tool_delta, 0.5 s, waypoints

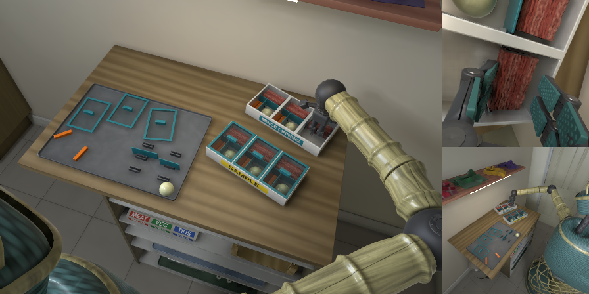R 407 904 755, 22 93 29, 58 -36 73, 54. Base. Camera 954, 4 82 58, 100 -5 0

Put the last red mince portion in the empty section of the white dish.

R500508502492500500500 B500500500
